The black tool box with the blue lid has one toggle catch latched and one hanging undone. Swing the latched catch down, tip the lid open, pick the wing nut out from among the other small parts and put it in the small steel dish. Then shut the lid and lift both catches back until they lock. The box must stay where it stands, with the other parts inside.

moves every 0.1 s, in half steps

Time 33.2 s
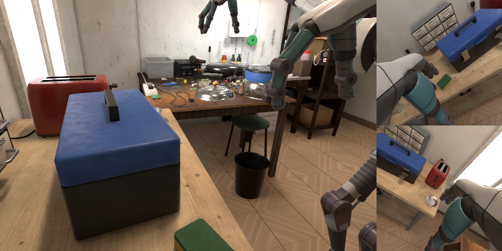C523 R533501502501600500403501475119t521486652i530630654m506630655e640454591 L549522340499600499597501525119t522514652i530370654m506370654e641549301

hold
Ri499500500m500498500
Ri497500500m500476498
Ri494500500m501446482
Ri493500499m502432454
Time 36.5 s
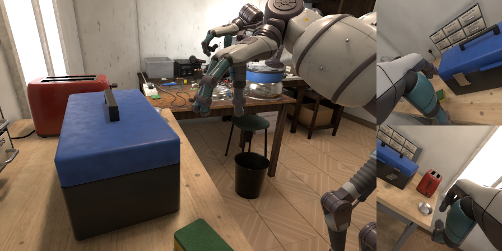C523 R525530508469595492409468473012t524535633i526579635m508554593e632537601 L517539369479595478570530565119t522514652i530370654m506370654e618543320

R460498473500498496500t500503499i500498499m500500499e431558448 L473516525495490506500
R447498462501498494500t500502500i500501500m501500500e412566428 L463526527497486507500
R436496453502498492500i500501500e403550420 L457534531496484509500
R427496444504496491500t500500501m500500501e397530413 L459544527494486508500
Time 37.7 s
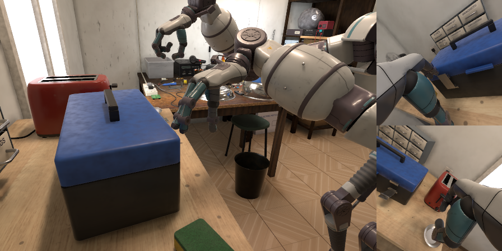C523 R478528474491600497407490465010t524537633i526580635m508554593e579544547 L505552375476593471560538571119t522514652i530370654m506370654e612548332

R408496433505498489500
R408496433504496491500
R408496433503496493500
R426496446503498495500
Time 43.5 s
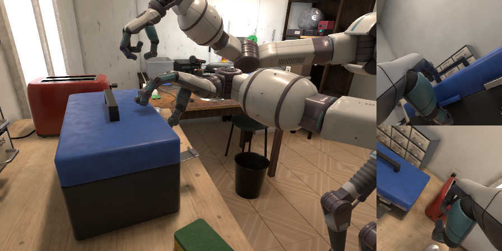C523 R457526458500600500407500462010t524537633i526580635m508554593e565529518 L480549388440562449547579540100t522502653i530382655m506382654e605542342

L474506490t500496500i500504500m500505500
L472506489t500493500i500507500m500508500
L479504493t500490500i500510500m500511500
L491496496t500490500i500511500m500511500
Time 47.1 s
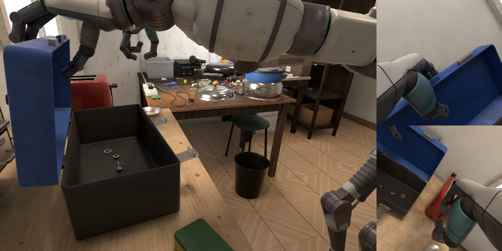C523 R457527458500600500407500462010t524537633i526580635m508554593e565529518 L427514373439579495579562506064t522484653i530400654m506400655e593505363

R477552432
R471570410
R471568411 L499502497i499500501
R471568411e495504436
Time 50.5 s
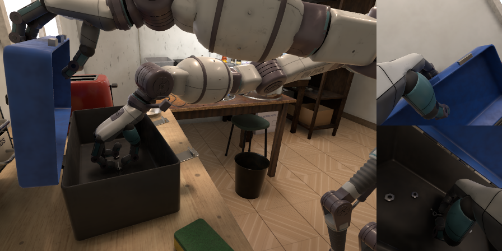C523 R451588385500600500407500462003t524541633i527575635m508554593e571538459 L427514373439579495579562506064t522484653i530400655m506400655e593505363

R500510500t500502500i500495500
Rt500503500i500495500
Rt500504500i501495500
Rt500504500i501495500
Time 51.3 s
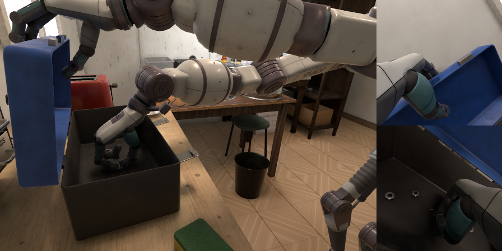C523 R451589385500600500407500462000t524547634i528567636m508554593e571539459 L427513373439579495579562506064t522484653i530400655m506400655e593505363

hold
Rt501503498i501496498m500500496
Rm500500496 Li500500499
Rm500500496
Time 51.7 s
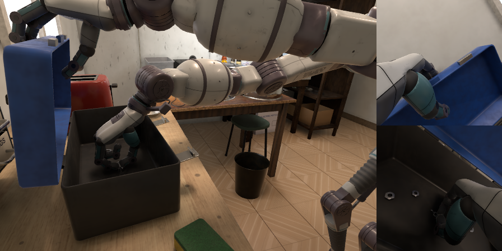C523 R451589385500600500407500462000t524547633i528566635m509554589e571539459 L427514373439579495579562506065t522484653i529399655m506400655e593505363

Ri500497499m500500496
Rm500500496
R501500498
Rm500501497 Li500501501
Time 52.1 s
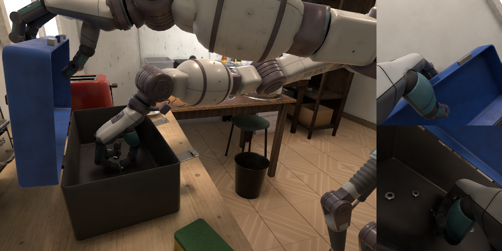C523 R451589385500600500407500462000t524547633i528566635m509555583e571539458 L427514373439579495579562506065t522484653i529399654m506400655e593505363

hold
hold
R500484500 Li501501500
R500468504
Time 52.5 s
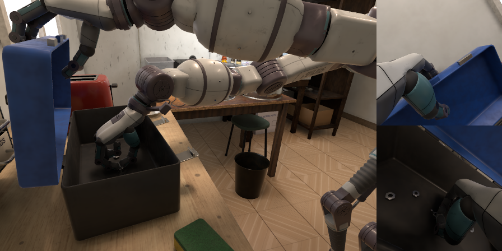C523 R452589385500600500407500462000t524547633i528566635m509555581e571538458 L427513373439579495579562506065t522484653i530399655m506400655e593505363

R495454524e488488532
R491456553 Li500501500
R485456581
R482460595 L501502503
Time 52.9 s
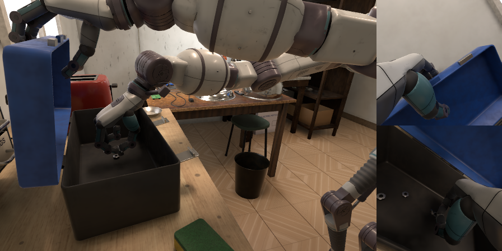C523 R450580393499600500407499462000t524547633i528566635m509555581e568538468 L427513373439579495579562506065t522484653i530399654m506400655e593505363

R482452595
R485436585
R489420567 L500500500
R492408556
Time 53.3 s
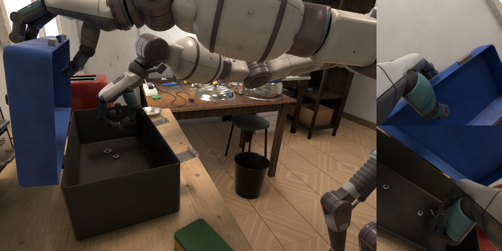C523 R447570409499600500407499462000t524547633i528566635m509555581e565537481 L427514373439579495579562506065t522484653i530399654m506400655e593505363

R495406553501502498500
R500416562501504498500 Li500502501
R507442580501508498500e494490566 L500500500
R517474596501512498500e500518586
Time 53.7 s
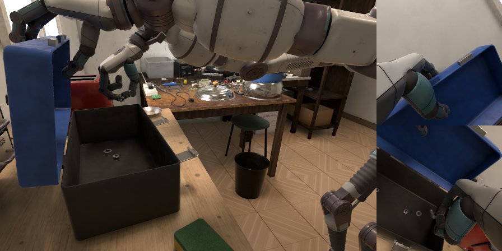C523 R447551423499600500406499465000t524547633i528566635m509555581e564531490 L427513373439579496579562506064t522484653i530400655m506400655e593505363

R521498607501516498500e506534596
R521504607498518499500 L499500502
R523506608499518497500 Li500501499
R525508608501516498500 L500500500i500500499
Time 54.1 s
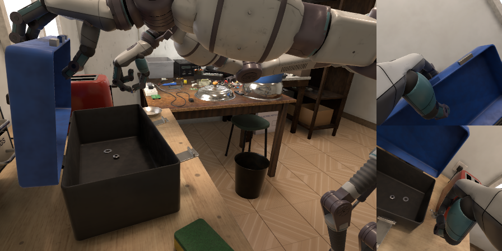C523 R452551444499600500403499476000t524547633i528566635m509555581e566539509 L427514373439579495579562506064t522484653i530401655m506400655e593505363

R525508608501516498500
R523510608501516498500
R521510607499516497500e525516580
R522514605501516498500
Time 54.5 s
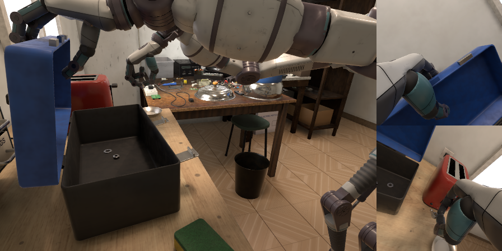C523 R456552463499600500401499486000t524547633i528566635m509555581e571544526 L427514373439579495579562506064t522484653i530400654m506400655e593505363

R517526605501516498500 Li499500500
R510544597501514498500
R499566583 Li500499500
R489580566501504498500
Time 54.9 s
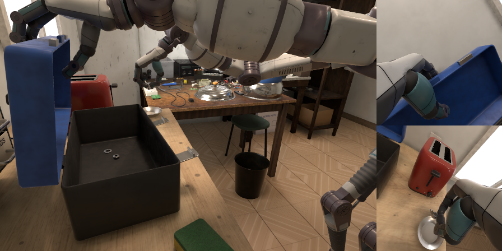C523 R459560486500600500400500496000t524547633i528566635m509555581e577549539 L427513373439579495579562506064t522484653i529400654m506400655e593505363

R485590552
R484590543
R491582529e518526517
R496568514 Li500501500
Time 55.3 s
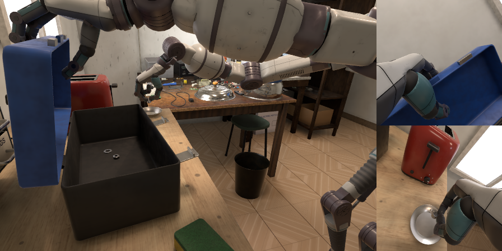C523 R456578494501600500400501497000t524547633i528566635m509555581e581556543 L427514373439579496579562506065t522484653i530399654m506400655e593505363

R498540504
hold
hold
Li500501500
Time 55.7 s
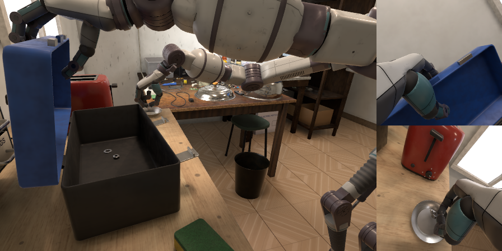C523 R456583495501600500400501497000t524547633i528566635m509555581e582557543 L427514373439579496579562506065t522484653i530399654m506400655e593505363

hold
R503508499
R504522495499500502500
R505530494 Li500501500
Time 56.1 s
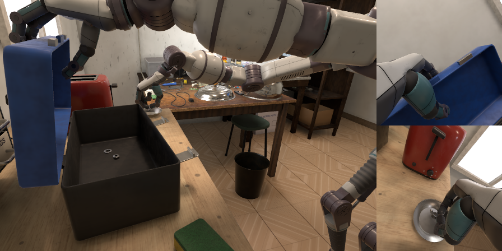C523 R457585494500600500400500497000t524547633i528566635m509555581e583558544 L427514373439579495579562506065t522484653i530399654m506400655e593505363

R503528497
R500520500 Li500502500
R500514500
R501508498t500502500i501496498
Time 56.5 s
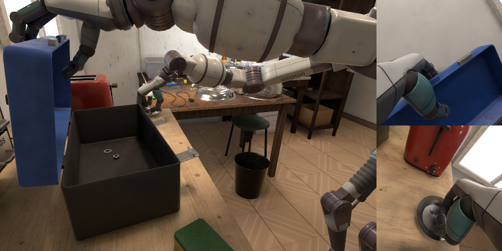C523 R457589494500600500400500497000t524547633i528566635m509555581e584561544 L427514373439579495579562506064t522484653i530400654m506400655e593505363

hold
hold
hold
Rt500502499i500498499 L506504501t500503500i501497501m500496500
